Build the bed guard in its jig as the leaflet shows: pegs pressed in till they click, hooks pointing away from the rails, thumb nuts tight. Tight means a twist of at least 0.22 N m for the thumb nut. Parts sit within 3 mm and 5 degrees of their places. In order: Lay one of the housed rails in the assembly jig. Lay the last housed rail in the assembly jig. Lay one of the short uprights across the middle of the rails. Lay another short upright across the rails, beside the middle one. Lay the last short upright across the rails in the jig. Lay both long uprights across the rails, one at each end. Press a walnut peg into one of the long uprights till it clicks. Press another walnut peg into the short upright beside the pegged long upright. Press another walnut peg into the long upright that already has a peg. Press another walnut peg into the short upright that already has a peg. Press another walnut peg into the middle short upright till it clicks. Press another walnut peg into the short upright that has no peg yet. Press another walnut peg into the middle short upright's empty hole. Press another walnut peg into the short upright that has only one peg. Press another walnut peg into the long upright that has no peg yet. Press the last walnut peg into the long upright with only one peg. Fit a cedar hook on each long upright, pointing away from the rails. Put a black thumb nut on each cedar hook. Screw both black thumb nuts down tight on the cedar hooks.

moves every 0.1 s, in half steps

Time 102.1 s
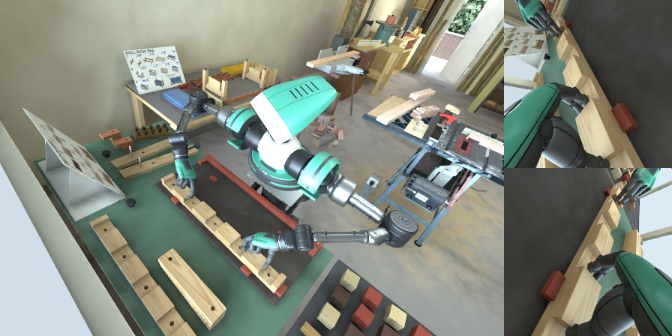C541 R456698431476593472574499433076t516501625i524592626m506591625r490542556l478541551e454650541 L534697360476593472573498432076t515499625i523408626m506408625r490457556l478458551e644648368

R500508498 L500508500
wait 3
Rt500523499i499490500m500490499 Lt500477500i500509501m500510500
Rt501500500i500499500m500499500 Lt499500500i499500500m500501500
R500500500t500499500i500501500m500501500 Lt500501500i500499500m500499500
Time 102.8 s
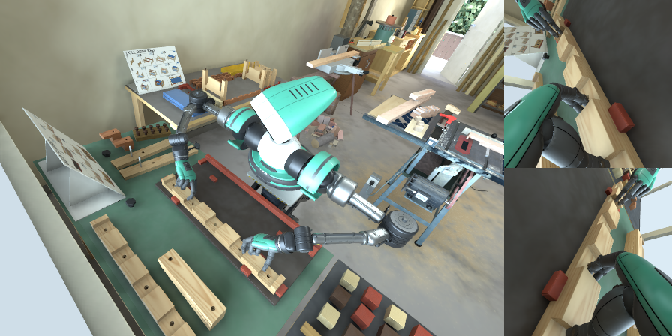C541 R456699431475593472574499433077t516499624i524592626m506592625r490542556l478541551e454650541 L534699360475593472573499432078t515500625i523408626m506408626r490457556l478458551e644648368

R500500500t500499500i500502500m500502500 L498496500t500501500i500498500m500498500
Rt500500501i500503500m500503500 Lt500501500i500498500m500498500
Rt500499500i500503500m500503500 Lt500501500i500497500m500497500
Rt500495500i500506500m500507500r500499504l500500502 Lt500504500i500496500m500493500r500502503l500501503
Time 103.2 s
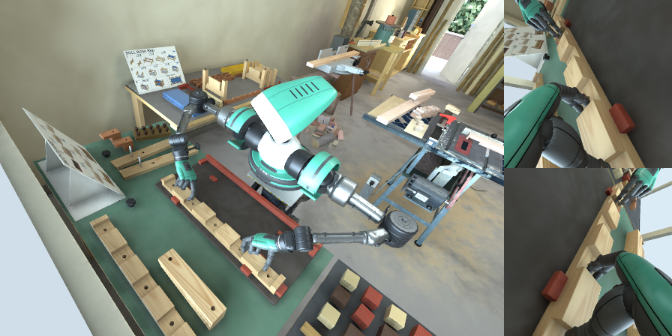C541 R456699431476593472574499433083t515497625i524595626m506595625r490542556l478541551e454650541 L534699360475593472573499432084t515504624i523405626m506405626r490457556l478458551e644648368

Rl500499503 Lt500505500i501495500r500503504
Rt500497500r500497504l500498506 Lt500503500m501496500r500502506l501502506
Ri500501500r500499505 Ll501501503
Rl500500503
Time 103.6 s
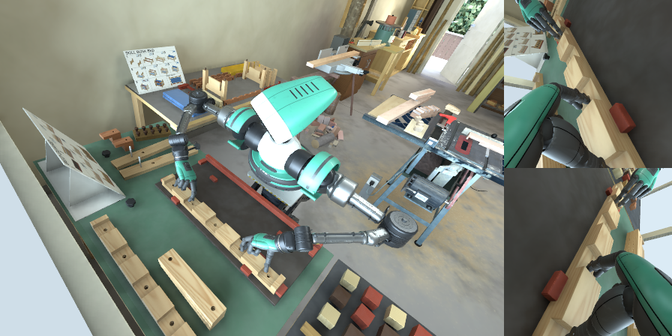C541 R456699431476593472574499433093t515492624i524600626m506600625r490539561l478539556e453650541 L534699360475593472573499432093t514508624i524400626m506400626r490460562l479460556e644648368

Rr500501503l501500502 Li500500499r500500502l500500502
R500498500r500500502 Lr500500502
Rr500500502l500500502 L500498500r500500502
R500490500l500500501 L500492500i500499500r500500502l500500502
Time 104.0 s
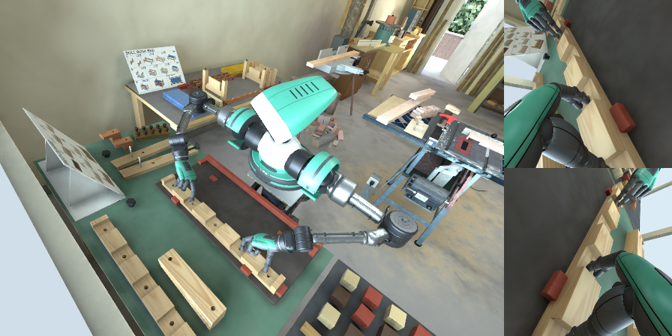C541 R456699430476593472574499433093t515492624i524601626m506600625r490540565l479539559e453650541 L534699360475593472573499432093t515507624i524400625m507400626r490460564l478460558e644648368

R500480500l500500501 L500480500r500500502
R494466494 L496466494
R485458481 L485456479l501501501
R470462461502502500500 L468460459
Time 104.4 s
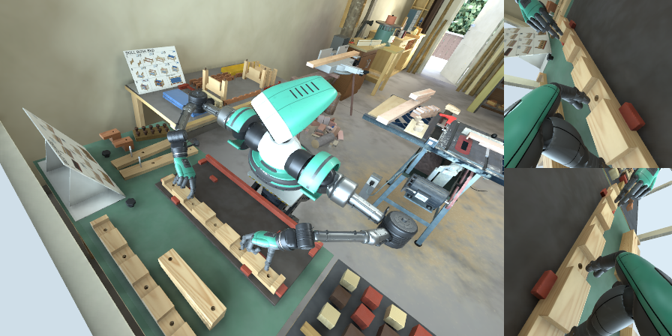C541 R455693429475593472574499433093t515492624i524601626m506600625r490540566l478539559e452650539 L533693358475593472573499432093t515508624i524399625m507400626r490460566l478461559e642649367

R453474436 L451474436
R439488419e453506418 L437488417e426544449
R432496411e456502410 L430494409
R430496409e462500406 L430494409
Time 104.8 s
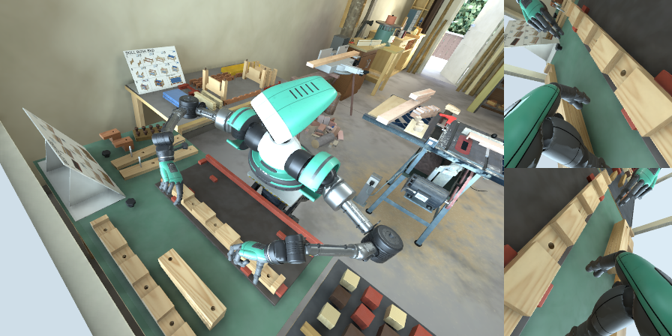C541 R446690416476593473574500433093t515492624i524601626m506600625r490540566l478539559e443651523 L523689345475593473573499432093t515508624i524399625m507400626r490460566l479461560e628658357

R430498409 L430494409
R430496409 L430494407
R430498409 L430496407e397508474
R430498409498502502500 L430498407e397498482
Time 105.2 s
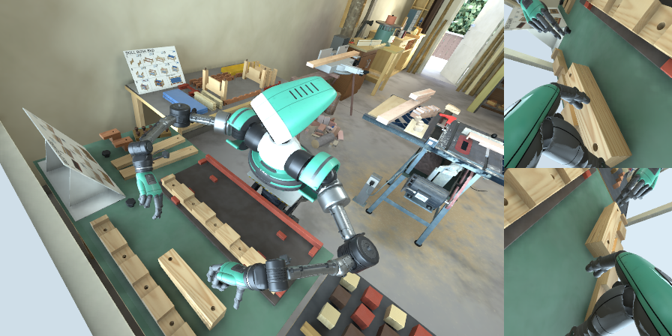C541 R429689395476593473574500433093t515492624i524601626m506600625r490540566l478539559e438652502 L507688324476593474573500432093t515508624i524399625m507400626r490460566l479461560e607663350

R430498409 L430498407e390492487
R430498411 L432500409496500502500e386486493
R432498413 L434502411
R443498428 L445500424
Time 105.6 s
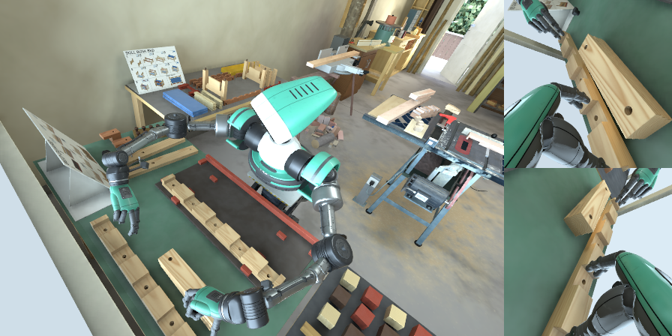C541 R417689379477593473573499432093t515492624i524601626m506600625r490540566l478539559e440652479 L495688307475593473573500431093t515508624i524399625m507400626r490460566l479461560e584660348

R460498448 L460500446
R477498473 L479498469
R490496490 L493498488
R496498500500502502500
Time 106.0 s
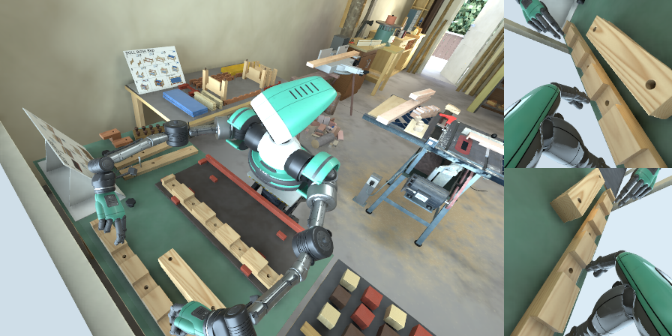C541 R410689370476593473573499432093t515492624i524601626m506600625r490540566l478539559e443652467 L488688298475593473573500431093t515508624i524399625m507400626r490460566l479461560e570655351

L502500498498500500500
R500500500
hold
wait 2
L500498500
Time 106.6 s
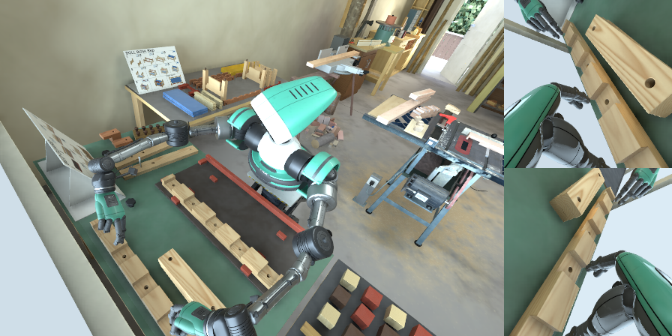C541 R410689369475593473573500432093t515492624i524601626m506600625r490540566l478539559e443651467 L488688297475593472573499431093t515508624i524399625m507400626r490460566l479461560e570655351

L500498500
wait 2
R502512504 L504512504
R504528504 L506528506
R504542504 L506544504502502500500
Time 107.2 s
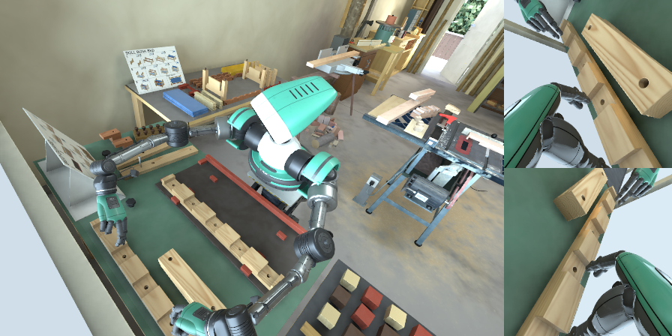C541 R410692370475593473573500431093t515492624i524601626m506600625r490540566l478539559e443653468 L488692298475593472573499431093t515508624i524399625m507400626r490460566l479461560e572657351

R502544502498500500500 L502548502
R498542500e500514502 L498544498
R494534494t500503500i500499499m500497500 L494536496t500498500i500503500m500502500
R494524492t500508500i500493499m500492500 L492524494t500492500i500508500m500508500
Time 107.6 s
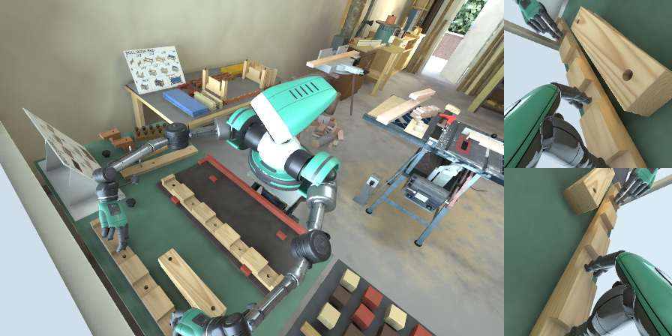C541 R409700369476593473573499431090t515494625i524599626m506599625r490540566l478539559e443656468 L488701297475593473572500431090t515506625i524402626m507401626r490460566l479461560e571661351

R496518496t500512500i500490500m500488500 L496518494t500489500i500511500m500511500
R498508498t500503500i500499500m500498500 L498508498t500496500i500499500m500500499
Rt500516501i499494501m500493500r500501498l500500499 Lt500490502i500504501m500503500r500500499l500499499
Rt501533499i499485501m500485499r500500497l501500497 Lt501473500i499512501m499511499r500500497l500500497
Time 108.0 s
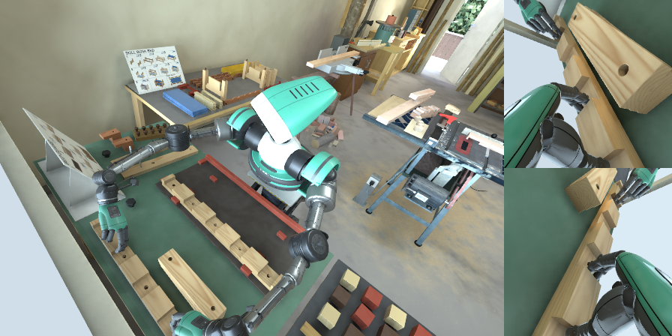C541 R409702369475593473573499431079t515500625i524594626m506594625r490540565l478539559e444657467 L487702297474593473572500431081t514500625i524405626m507405625r490460566l479461560e569661352

Rt502544495i499479500m500479497 Lt503457496i499522500m499520498
Rm500479497r500500497 Lr500500497l501500497
Rt503543494i499479500m500478497r500500497l501500498 Lt503458494i499522499m500520497r500500497l501499497
R500498500l500500498 Lr500500497
R502490500m499478497r500500497l500500498 L500492500r500500497l500500498
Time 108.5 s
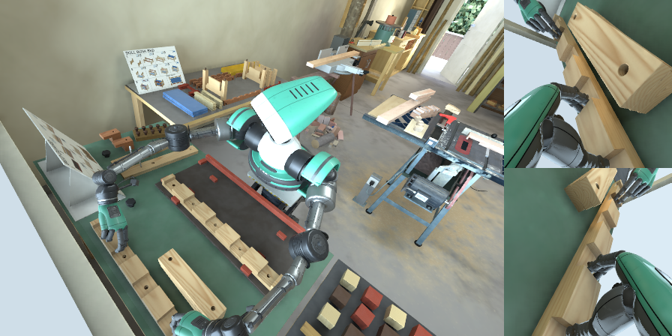C541 R409702369475593473573499431076t516502625i524593626m507593625r490540561l479539555e444657467 L487702297475593473572500431076t515498625i524407626m507407625r490460561l479460555e569661352

R504478500l500500498 L504478500i498521500r500500497l500500498
R512454500 L514454505
R526434505500498500500r500501498l500501498 L528434511500498502500t502458494m499520498r500499498l500499498
R542424510500496500500 L547424518500496502500e573488479
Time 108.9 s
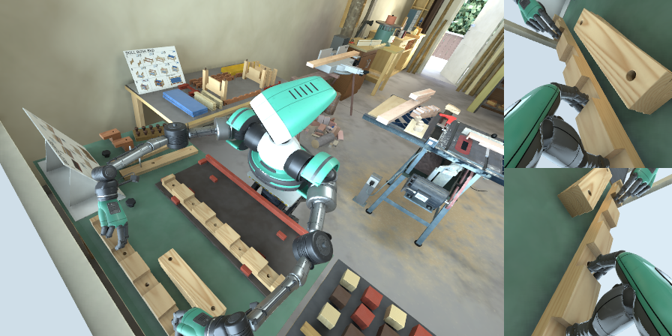C541 R411695369476593473573499432076t516502625i524593626m506593625r490540558l479540553e443654469 L490695297475593473572500431076t515498625i524407626m507407625r490460558l479460553e574660350

R554428510 L563428523500496500500
R566446511500496500500r499501499l500501499e488476540 L575444525500496500500r499499499l500499499
R574462513500494500500 L583462529502494500500
R579480515500494500500 L593480532502494500500
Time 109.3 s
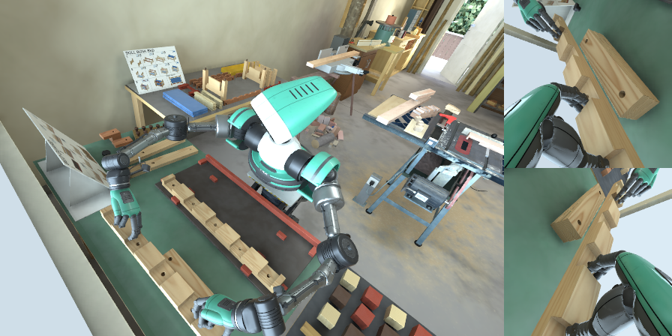C541 R423684371476593472575500434076t516502625i524593626m506592625r490541557l478541552e440650476 L504684302476593471575499434076t514498625i524407626m506407625r490459557l478459551e593659348

R585490516500494498500r500501499l500501499 L599490534500494500500r500499499
R587498516500494498500 L601498534500494500500
R587498516500494500500e495494524 L601498532502494498500e609488529
R588498514500494500500e497492520 L599498532502494498500e605478534
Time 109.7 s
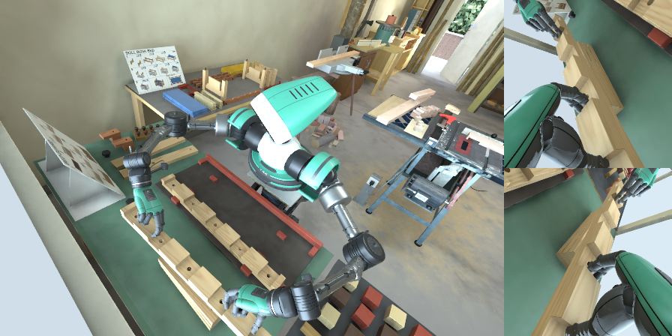C541 R441683374477593471578500438076t516502625i524593626m506592625r490542556l478542551e439650483 L525683309477592470578499437076t514498625i524407626m506407625r490458556l478459551e617659352

R588496514500494500500e497494514 L599498532502494500500
R587498516500494498500e500496510 L601500534502494500500
R588498514500494498500e500494506 L601498532502494500500
R588498514500494500500 L601498532500494500500
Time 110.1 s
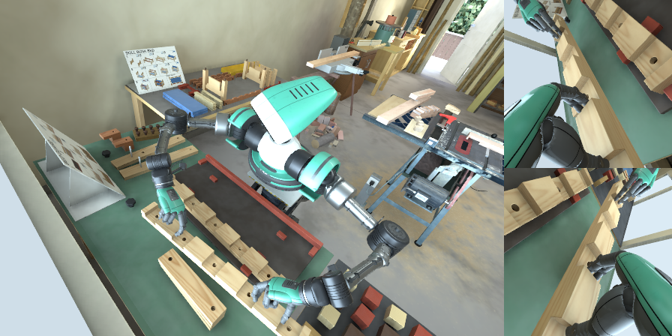C541 R458683377479593470581499441076t516502625i524592626m506592625r490542556l478542551e438648485 L545683315478593469580499440076t514498625i524407626m506408625r490458556l478459551e637652362

R588500514500494500500 L601502532500494498500
R588498514500494500500t501543494r500501500 L599500532502494498500
R588498514500494498500 L599500532502494500500
R588500514500494498500e503490486 L601500532500492500500
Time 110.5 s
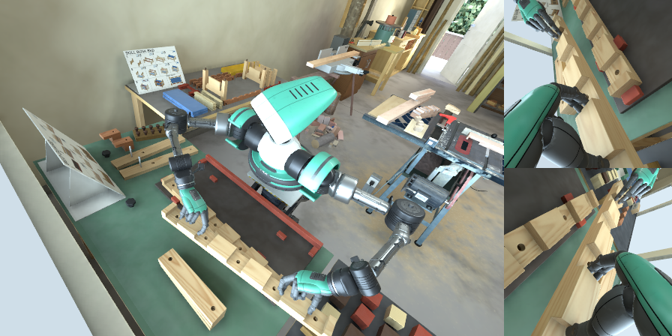C541 R476683380480593469583499445076t516502625i524592626m506592625r490543556l478542551e439648484 L565683322480593469582499443076t515498625i524408626m506408625r490458556l478459551e652640378

R590500514500494500500e503486480 L601500532500492500500e544464586
R590498514500494500500e505486476 L601500532500494500500
R590500514500494500500e507488470 L601500530500494500500
R588498512500494500500 L601500530500494498500
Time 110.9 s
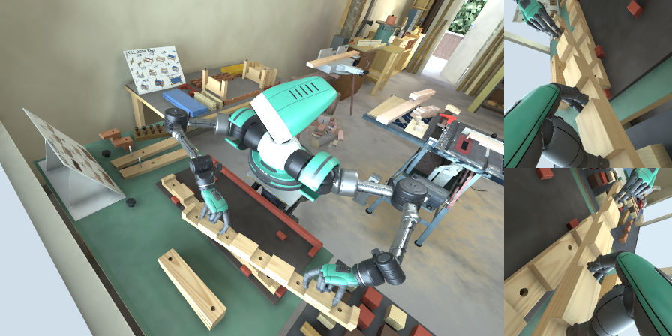C541 R492684382481593469585499448076t516502625i524592626m506592625r490543556l478542551e440645480 L583684328481593468585499447076t514498625i524408626m506408625r490458556l478459551e660634397

R588500512500494500500 L599500530502494498500
R586500512500494498500 L595500530502494500500
R578502511500494500500 L587502528500494500500e513508565
R560502508500496500500 L567502521e512522547
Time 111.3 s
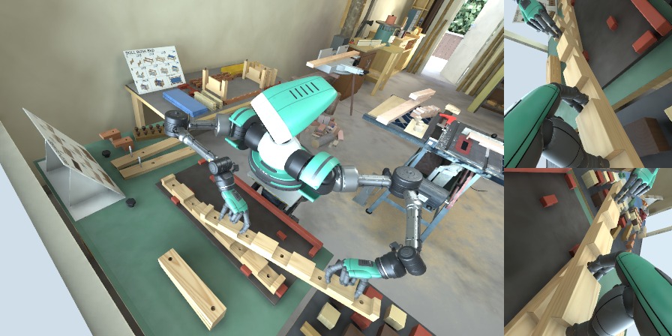C541 R510684384483593468587499452076t516501625i524592626m506592625r490543556l478542551e442644472 L603684334482593467587500450076t514499625i524408626m506408625r490458556l478459551e663633412

R538500506 L543502514500498498500e507518528
R518500503 L520500507
L506498502
L500496498500498500500
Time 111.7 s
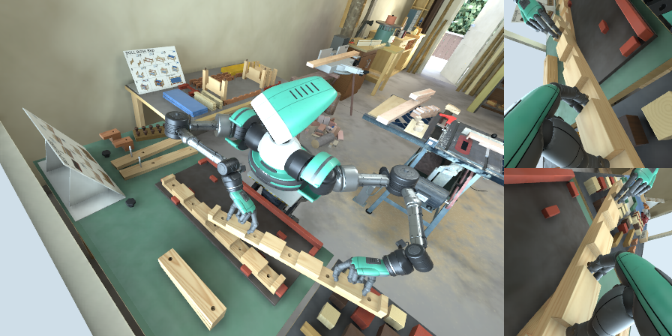C541 R517685385483593468588499453076t515501625i524592626m506592625r490543556l478542551e443643469 L611685337483593467587499452076t515499625i524408626m506408625r490458556l478459551e664636416

hold
hold
L500498500
B497496497
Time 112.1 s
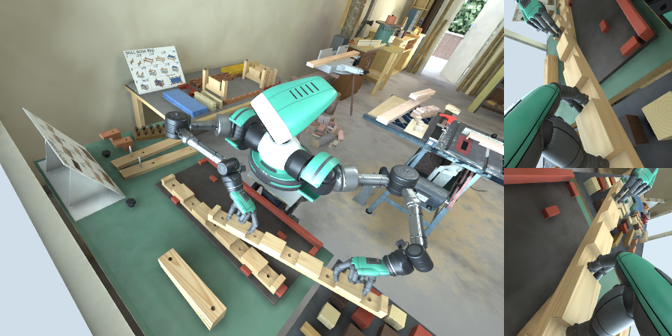C541 R517685385483593468588499453076t515501625i524592626m506592625r490543556l478542551e443643469 L611685337483593467588499452076t514499625i524408626m506408625r490458556l478459551e664635416

B492490492
R498496502498498500500 B486482487
B480474482
R498494506 B474467477
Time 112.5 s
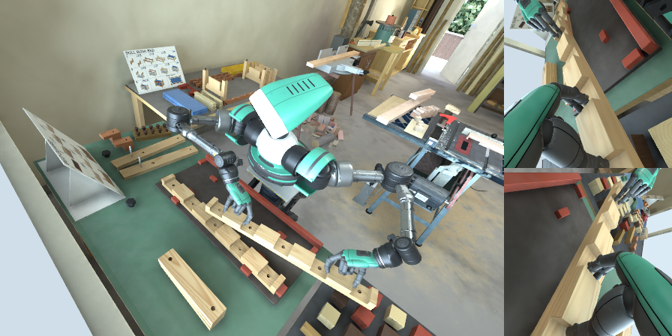C541 R511685397482593468586499450076t516501625i524592626m506592625r490543556l478542551e441643481 L603686345481593468586499448076t514499625i524408626m506408625r490458556l478459551e661635421

B470463473
B467459470
B464456468
B463454467
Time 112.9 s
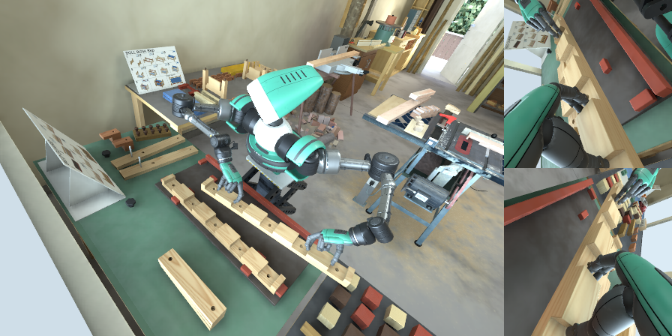C541 R502685424479593470582499442076t516501625i524592626m506592625r490543556l478542551e440643513 L589685364479593470581499441076t514499625i524408626m506408625r490458556l478459551e654635434

B463454467
B464455467
L500498498 B466458469
L502498498500500500500 B469462473
